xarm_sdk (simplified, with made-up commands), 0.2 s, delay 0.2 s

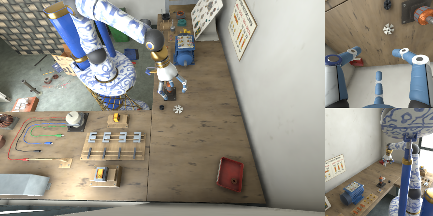R 579 84 226, 34 5 -94, 8 99 8, 79, tips 0 -54 146, 37 21 145, -39 23 146. Base. Camera 860 -264 812, -38 35 -86, 74 67 -5
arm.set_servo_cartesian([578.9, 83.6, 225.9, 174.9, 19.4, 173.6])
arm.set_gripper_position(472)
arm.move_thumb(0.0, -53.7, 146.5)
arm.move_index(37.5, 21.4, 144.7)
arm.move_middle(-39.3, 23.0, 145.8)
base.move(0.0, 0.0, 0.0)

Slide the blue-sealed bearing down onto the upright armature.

arm.set_servo_cartesian([498.4, 126.6, 225.4, 175.3, 18.1, 181.3])
arm.set_gripper_position(275)
arm.move_thumb(0.0, -37.1, 138.7)
arm.move_index(23.4, 13.9, 132.7)
arm.move_middle(-23.1, 13.2, 132.3)
base.move(0.2, 0.0, 0.0)
